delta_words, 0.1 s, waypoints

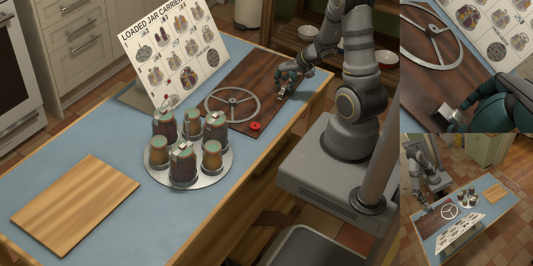R 284 969 1251, 0 100 0, -85 0 53, 15, tips 13 20 105, 13 59 105, 6 37 62. Base. Camera 1816, 0 69 73, 100 0 0

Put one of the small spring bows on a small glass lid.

R down 1 tipaway 0 close 1t500502500i500498500m500500499 B500499500
